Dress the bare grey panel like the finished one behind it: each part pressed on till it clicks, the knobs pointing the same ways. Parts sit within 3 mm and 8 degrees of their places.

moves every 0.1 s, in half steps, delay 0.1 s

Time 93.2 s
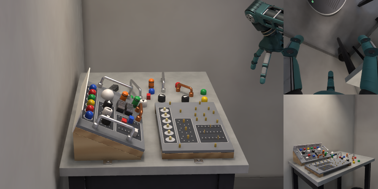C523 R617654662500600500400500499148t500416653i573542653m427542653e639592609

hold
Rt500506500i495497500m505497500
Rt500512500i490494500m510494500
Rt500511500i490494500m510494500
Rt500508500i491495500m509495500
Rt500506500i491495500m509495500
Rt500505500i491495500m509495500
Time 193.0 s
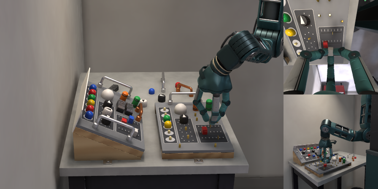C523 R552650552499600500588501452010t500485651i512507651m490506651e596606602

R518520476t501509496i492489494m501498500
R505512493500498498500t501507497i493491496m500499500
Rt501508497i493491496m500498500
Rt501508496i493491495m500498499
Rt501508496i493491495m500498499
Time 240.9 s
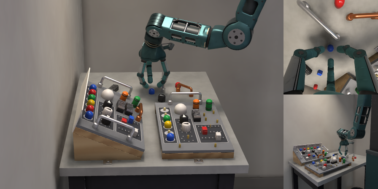C523 R508659648500600500519500402037t500473652i524514652m477513652e574602611

R500514500t500505500i496498500m504498500
R500526502
R500528502t500505500i496498500m504498500
R500522500t500505500i496498500m504498500
R500512500t500505500i496498500m504498500
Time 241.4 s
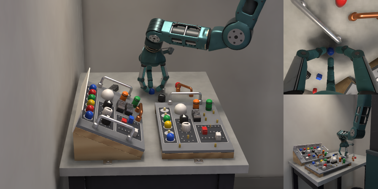C523 R508664648500600500519500402027t500478652i520511652m481511652e574602611

Rt500505500i496498500m504498500
Rt500505500i496498500m504498500
Rt500505500i496498500m504498500
Rt500501500i499499500m501499500
Rt500505497i493496496m507496496
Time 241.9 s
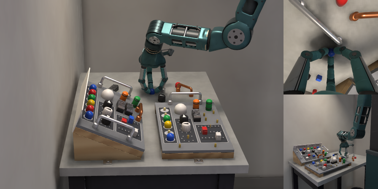C523 R508664648500600500519500402017t500484653i516509653m485509653e574602611

R500498498500498500500t500510494i487492492m513492492
R498480490500496500500t500513493i484491490m517490490
R493462477500492500500m516491491
R488462451500482500500t500511495
R485468425500472500500
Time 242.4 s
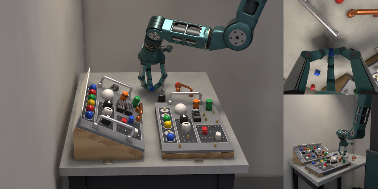C523 R506658642500600500527500404014t500486652i514508651m486508652e575602610

R487476413500468500500i485492492
R492480410500466500500
R501482410500466500500
R509482413500466500500
R522484414498468498500
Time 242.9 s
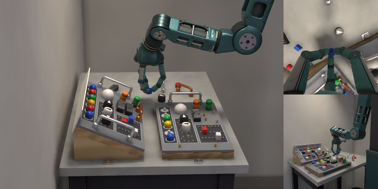C523 R505653620500600501553501415014t500486652i514508652m486508652e579603605

R530484416498468498500
R541486420498468500500
R549492429498470500500
R543508449498476498500
R529520470500484498500
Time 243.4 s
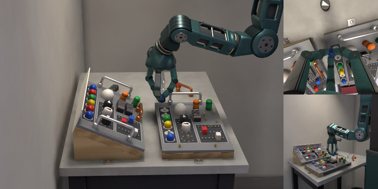C523 R516650598500600500576500435014t500486652i514508652m486508652e592605603

R514520487
R504512497
R500506500498500500500
hold
hold
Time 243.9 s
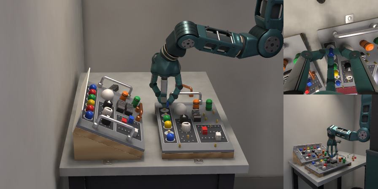C523 R517653597500600500578500438014t500486652i514508652m486508652e594605603

hold
R498502500501500506500
R498504500504500511500
R500504500
R500504500
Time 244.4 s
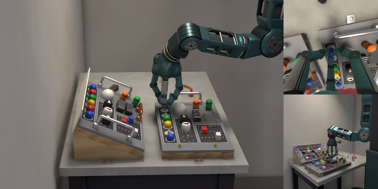C523 R517654597495600502578505438014t500486652i514508652m486508652e597605604

R500506500
R500508500
R500510500
R500512500
hold
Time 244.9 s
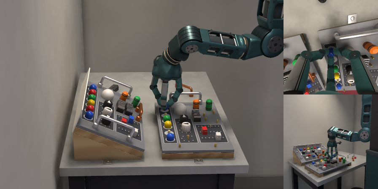C523 R517656597495600502578505438014t500486652i514508652m487508652e597605604

Rt500509496i488493494m513493493
Rt500507496i490495495m510494494
hold
R500502500t500509495i487493493m513493493
R500508500t500515492i480489488m520489487
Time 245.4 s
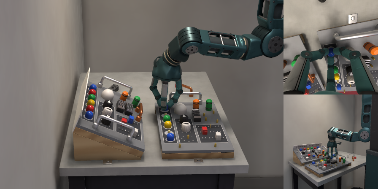C523 R517657597495600502578505438014t500486651i514508652m486508652e597605604

R500514500t500517491i479488486m522488485
R500520500i479488486
R502528500t500519490i476486484m524486484
R502528500t500521488i473484481m527485481
Rt500523486i470483478m529483478
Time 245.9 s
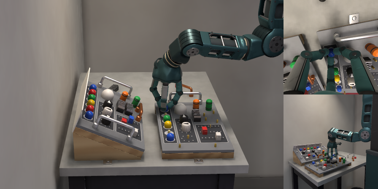C523 R517658597493600502578506438013t500486651i514508651m487507651e597605604

hold
hold
R502510500
R502496500
R500494500
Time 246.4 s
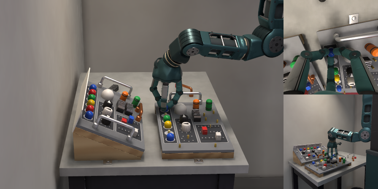C523 R517658597495600502578505438012t500487651i513508651m487507651e597605604

hold
hold
Rt500512494i484491491m516491491
R498490500t500501500i500500501m501500500
R493474507t500499500i501501500m499500500
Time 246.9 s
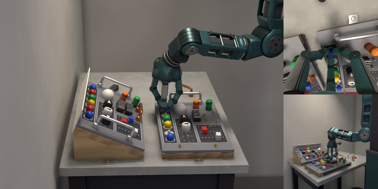C523 R517657597495600502578505438013t500486651i514508652m487508652e597605604

R483456518t500498499i501501499m499501499
R464454536500498498500t500494500i504502500m496503500
R445460552500494498500t500489501i509505501m491505501
R433474564500492498500t500490501m491505501
R428484569500492498500t500493501
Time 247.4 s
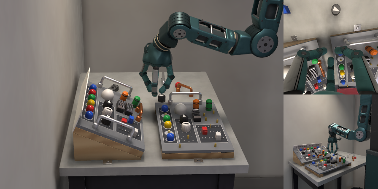C523 R506647608496600501580504441031t500476651i521512652m480512652e587605603

R428492569500490498500m497502501
R432498567500488498500t500498501
R434516566502486498500
R435534562502486498500i501500500
R436542560500486498500
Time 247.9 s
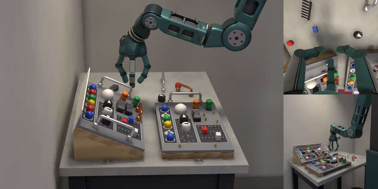C523 R487649626499600501587501450037t500473653i523513652m476514653e568600608

R440544557500486500500
R456540543500488500500
R473534528500492500500
R486522513
R496512503
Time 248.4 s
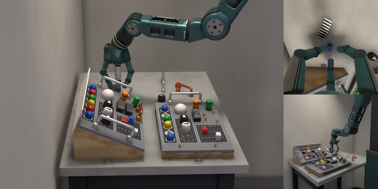C523 R477659637501600500591499458038t500473653i523514652m476514653e557594614

hold
R502502498
hold
hold
R500514500500498500500t500503500i498499501m503498500
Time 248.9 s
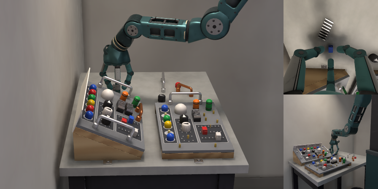C523 R477659637500600500591500458038t500473653i523514652m476514653e557594614

R500526500t500509500i494496501m508496500
R500526500500498500500t500511500i490494500m510494500
R500520500t500504499i495497498m505497498
Rt500502500i498499500m502499500
Rt500501499i499499499m502499499
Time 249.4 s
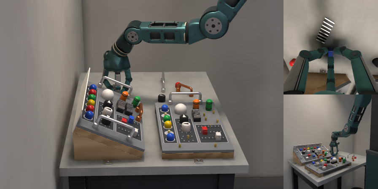C523 R477665636500600500591500460019t500482652i516509652m485509652e556594614

R500500500t500506498i493496497m507496497
Rt500502500i499499500m501499500
Ri499500500m501500500
Rt500503499i495497498m505497498
R502496498t500507496i490494495m510494495
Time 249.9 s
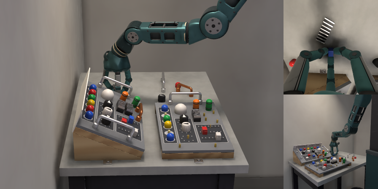C523 R477665637500600500591500459016t500484652i515508652m487508652e556594614

R510478490500502500500t500508495i489494494m510494494
R522456479500506500500t500509496i489494494m510494495
R545448460500510500500
R562448443500514500500i488493494m510494495
R574456432500514500500t500509496m510494494
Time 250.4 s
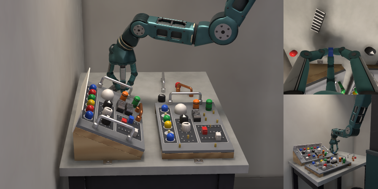C523 R486654628499600500588501453011t500485651i513507651m489506651e567599609

R576464430500514498500
R577478428500514498500
R579488425500512498500
R581494425500510498500
R581494425500508498500
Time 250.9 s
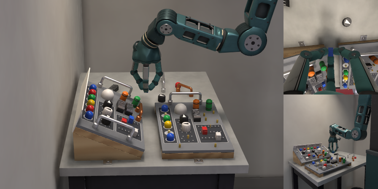C523 R507648608499600501582501443011t500485651i513507651m489506651e586604603

R581496425498506498500
R581496425
R581496425500500498500
R579498425500496498500
R579504425500492498500
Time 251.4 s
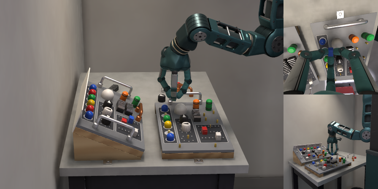C523 R528647588499600500581501442011t500485651i513507651m489506651e601605606

R581508425500490498500
R581512425500488498500i489492494m509494495
R576516430498484498500i489492494
R559524446498486498500i489492494
R539528462500490498500i489492493
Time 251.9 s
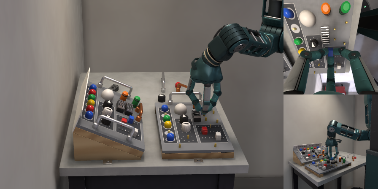C523 R548650569499600500588501452011t500485651i513507652m489506651e604605612

R520522480i489492493
R507512493i489492493
R500506498i489492494
Ri489492494
Ri489492494m509494495
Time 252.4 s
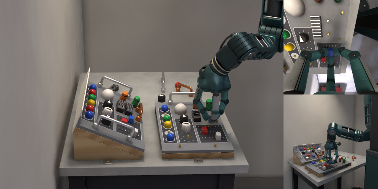C523 R551653567500600500588500453011t500485651i513507651m489506651e603605612

Ri489491493m509494495
R500500500i489491493m509494495
R502504500i489491493m509494495
R502510498502500498500i489491493m509494495
R502510498i489491493m509494495
R500508498i489491493m509494495
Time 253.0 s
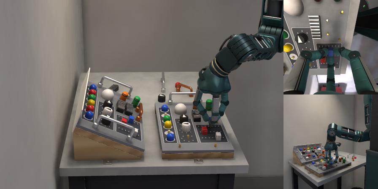C523 R551655566501600501588500453011t500485651i513507651m489506651e603605612

R498504500i489491493m509494495
R498502500i489491493m509494495
R496502501i490491493m509494495
Ri490491493m509494495
Rt500510495i490491493m509494495
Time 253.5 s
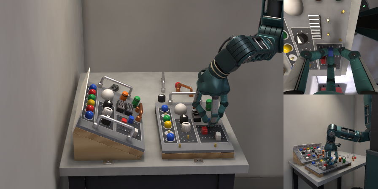C523 R550656566501600501588500453011t500485651i513507651m489506651e603605612

R502500500i490491494m509494495
R502502500i490491494m509494495
R502504500i490491494m509494495
R500508500i490490493m509494495
R500508500i490490493m509494495
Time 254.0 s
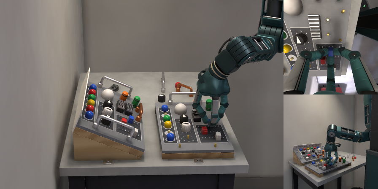C523 R551657566501600501589500453011t500485651i513507651m489506651e603605612

R500506500i490490493m509494495
Ri490490494m509494495
Ri490490494m509494495
Ri490490493m509494495
Rt500507497i492492495m507495496
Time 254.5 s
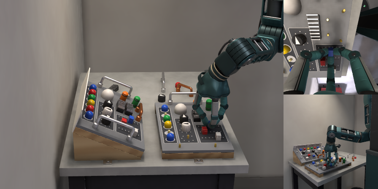C523 R551657566501600501588500453011t500485651i513507651m489506651e603605612

Rt500502499i497497499m502498499
Rt500499500i501500500m499500500
Rt500499500i501501500m499501500
Rt500499500i501501500m499501500
Rt500498500i502501500m498501500
Rt500497500i503502500m497502500
hold
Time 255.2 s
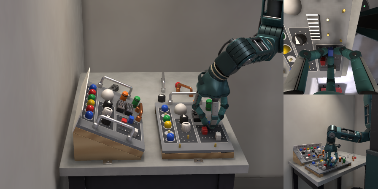C523 R551657566501600501588500453017t500482652i516509652m487508651e603605612

Rt500498500m496502500
Rt500498500i501501500
Rm497502501
hold
Ri501501501
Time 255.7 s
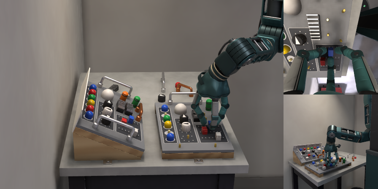C523 R551657566501600501588500453026t500479652i519511652m481511652e603605612

hold
hold
R500484500
R500470500
R500478500
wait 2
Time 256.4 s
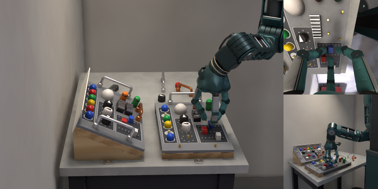C523 R551653566501600501588500453026t500479652i519511653m481511652e603605612

R500498502t500502500i497498499m502499500
Rt500504500i495497499m504498500
R500498502498500500500i495497500
R500500502t500504500i496498500m504498500
R500502502t500504500i496498500m504498500
R500502502t500504501i496497500m504498500
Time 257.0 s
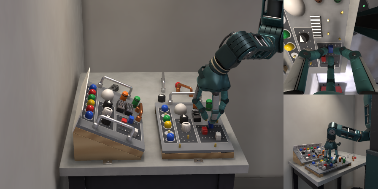C523 R551653567501600500588500453016t500484652i514508652m486508652e603605612

R500502502t500504501i496498500m504497500
R500502502t500504500i496497500m504497500
R500506502t500506500i495497500m505497500
R500512502t500505500i495497500m505497500
R500520500t500505500i495497500m505497500
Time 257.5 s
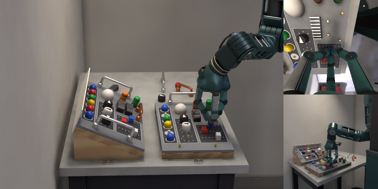C523 R551654567501600500589500453001t500491653i508504653m492505653e603605613

R500530500t500509495i488493493m511494493
R500530500500500500500t500526483i469482474m531482474
Rt500538468i457475450m543475450
R500528500t500540464i455474443m544475443
Rt500539465i456475444m543475444
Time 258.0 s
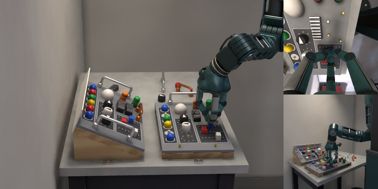C523 R550655567499600500588501453000t500494651i505503651m495503651e604604613

R502522500t500538466i457475446m543475446
R502506500t500526479i467481465m533481465
R498488502t500499495i494497491m506497491
R490478520t500479501i518510501m482510501
R478474541500504500500t500477502i520512502m480512502
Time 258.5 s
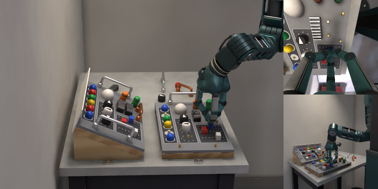C523 R550653568500600500589500453000t500492649i506504649m494504649e604605613

R468476565500508500500
R457476582500510500500t500493501
R452480587500508500500
R450482587500508502500
R450482587502506502500
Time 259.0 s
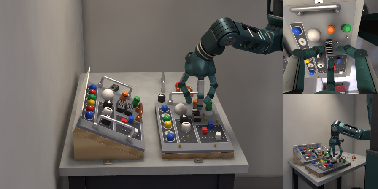C523 R541648585501600499585499448042t500470652i525515652m475515652e609604612

R450482587502504502500
R450488589
R450494589
R450506587500496502500
R452520585500494502500
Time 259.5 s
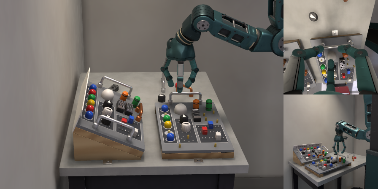C523 R527644612500600499584499446042t500470652i526515652m474515652e604605604

R456538578502492500500
R462552567502492500500
R471552549502492502500
R482544532
R493528514
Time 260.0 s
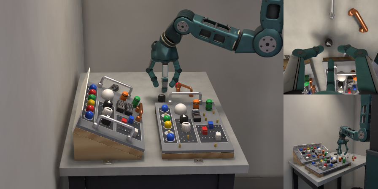C523 R517655630500600500587499451043t500470652i526515652m474515652e595605605

R498512502500498502500
R500504498
R500502500500500500500
hold
hold
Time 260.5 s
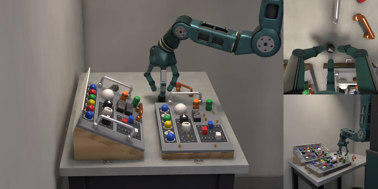C523 R516658631500600500588500452043t500470652i526515652m474515652e595605605

R500514500t500505500i496498500m504498500
R500528498500502500500
R500530498t500505500i496498500m504498500
R500524500t500505500i496498500m504498500
Rt500504500i496498500m504498500
